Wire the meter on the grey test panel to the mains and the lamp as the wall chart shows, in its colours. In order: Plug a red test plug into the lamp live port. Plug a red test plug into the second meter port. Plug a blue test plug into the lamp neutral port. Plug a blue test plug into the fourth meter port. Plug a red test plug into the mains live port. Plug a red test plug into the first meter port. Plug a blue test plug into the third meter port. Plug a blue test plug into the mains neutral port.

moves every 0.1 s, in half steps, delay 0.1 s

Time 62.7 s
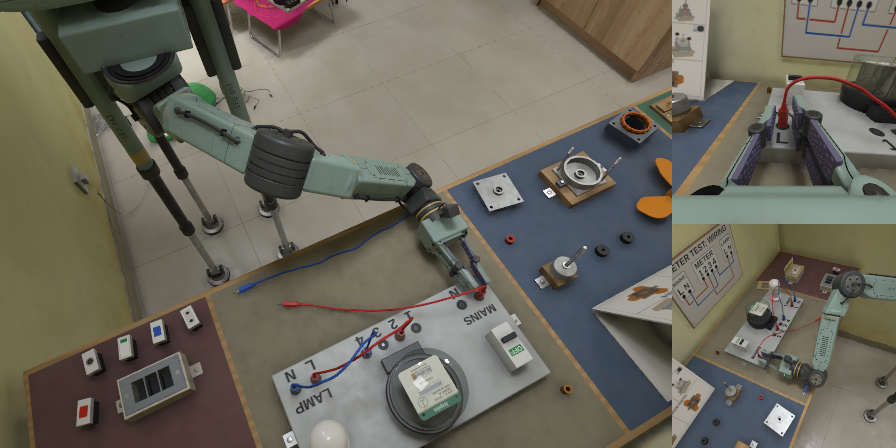C560 R560694332545510411411492455021e472629354

R466476532515486524500e453442473
R465474529518484529500e441452462
R466476525520484529500e432462454
R464476523520484529500e430470456
R459480518520484529500e428478455
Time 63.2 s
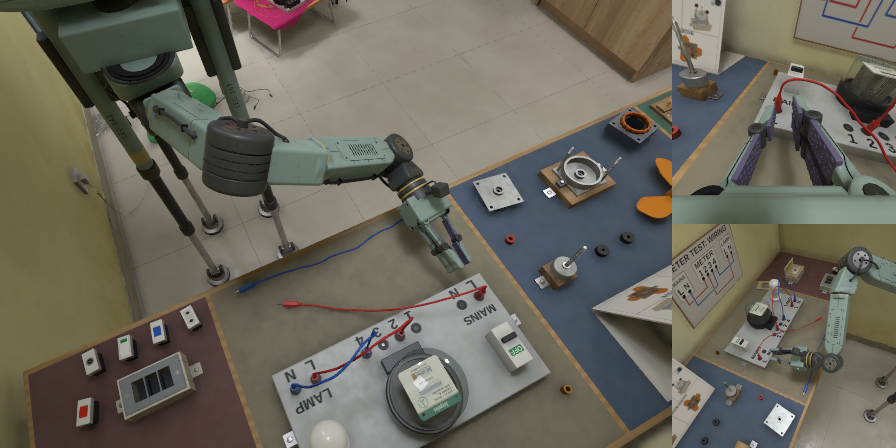C560 R552688339551532420420482442021e461619347

R453484510520484529500e422486454
R445492500520484529500e413500448
R434498492520484529500e406518444
R426502484521484527500e399532445
R421504478521484527500e393542448
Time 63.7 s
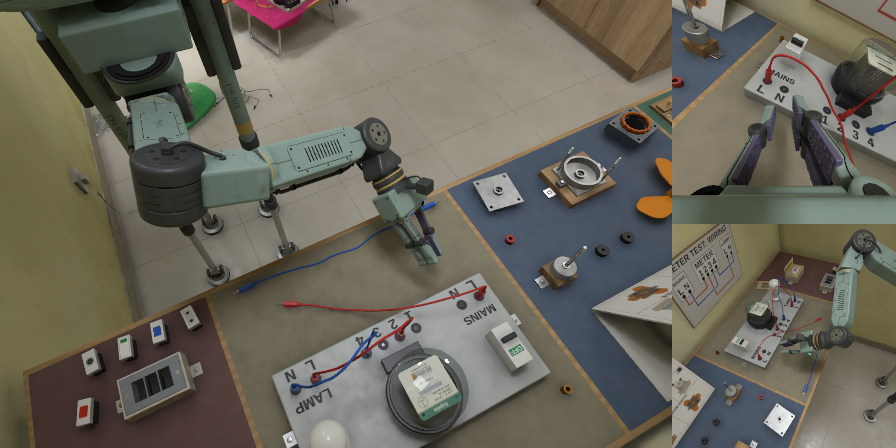C560 R538685340549558435435474428021e440617334

R418506474520484529500e393540456
R420508474520484529500e401518474
R415508475520484529500
R417506478520484529500
R415504475520482529500
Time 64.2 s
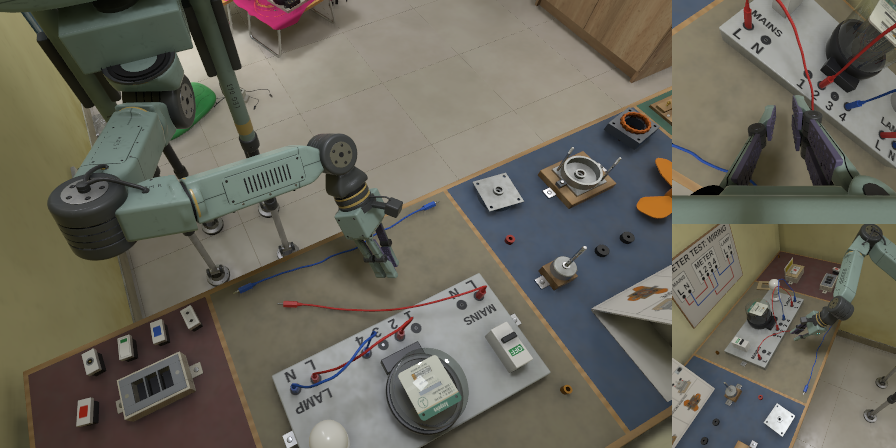C560 R514687334538581456456475414021e408622326

R419504478520482529503
R417506478520484529500
R417506476520484529500
R417506476522484529500
R415506475522484531500
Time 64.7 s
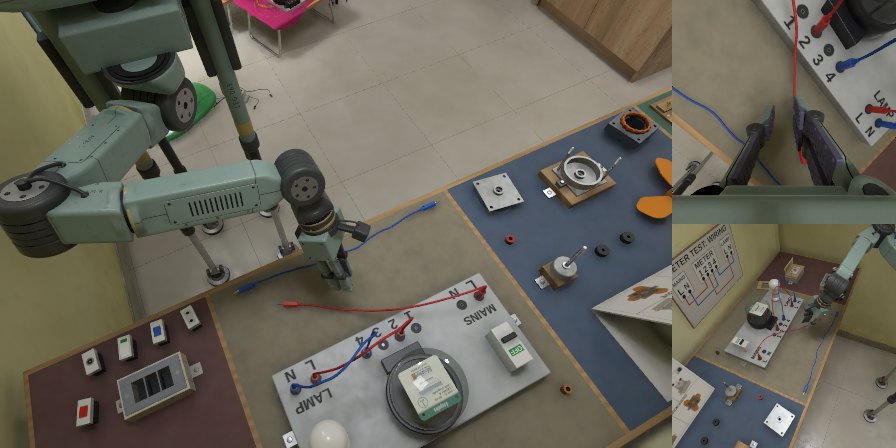C560 R495688329523594475473481405024e394622327

R415506477520484531500
R417508478520484531500
R431520481520484529500
R448534485519486527500
R471540492516488522500
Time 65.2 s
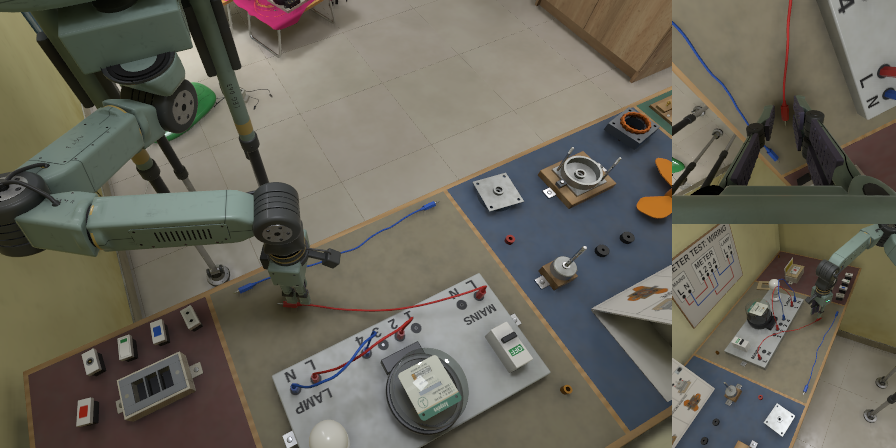C560 R475691324501600494491494401024e384623328

R489536495511492517500
R498522500
hold
hold
hold
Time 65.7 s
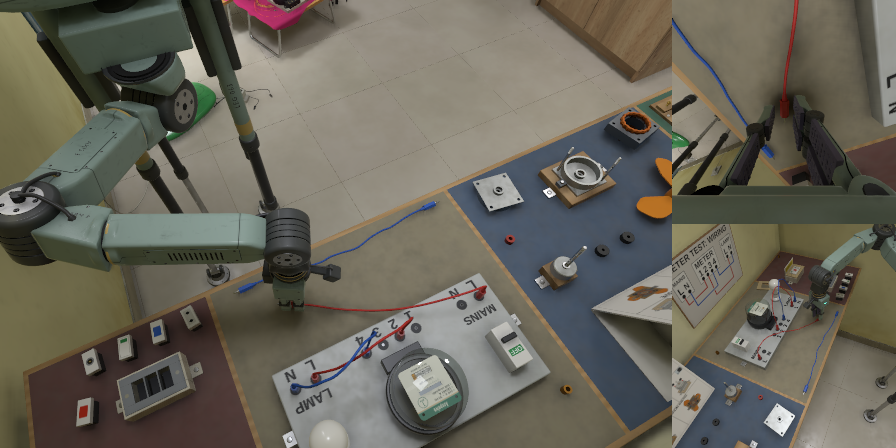C560 R472697323491600500496500400024e388627326

R500510500
R500520500
R500530498
R500534498
R500528500
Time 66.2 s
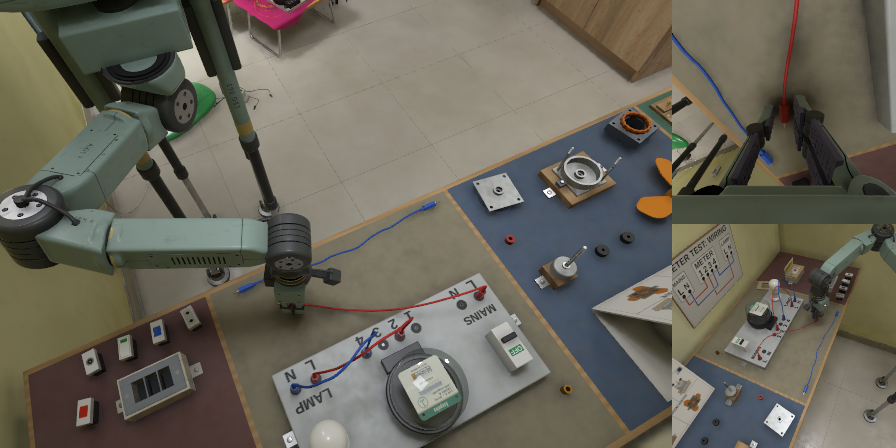C560 R472702323491600500496500400024e388629325

R500520502
hold
hold
hold
R500504500500500500476
hold
